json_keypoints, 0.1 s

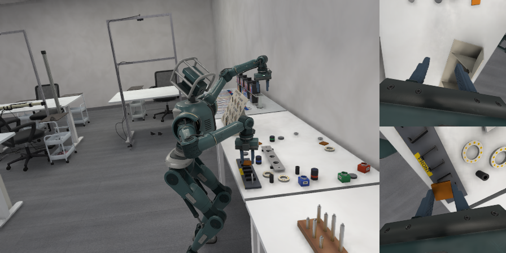R 390 -326 106, 0 0 -100, 100 -3 0, 39. L 440 380 317, -1 0 -100, -93 -37 1, 56. Base. Camera 530 -1596 747, -30 90 -32, 95 28 -11
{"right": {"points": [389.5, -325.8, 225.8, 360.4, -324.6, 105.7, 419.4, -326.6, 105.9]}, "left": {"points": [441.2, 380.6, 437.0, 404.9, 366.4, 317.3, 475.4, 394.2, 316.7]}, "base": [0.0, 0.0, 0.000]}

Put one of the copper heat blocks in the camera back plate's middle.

{"right": {"points": [378.6, -296.2, 208.2, 354.6, -299.1, 88.1, 403.4, -293.0, 88.3]}, "left": {"points": [441.3, 380.7, 436.9, 405.0, 366.5, 317.2, 475.5, 394.3, 316.6]}, "base": [-0.1, 0.1, 0.000]}
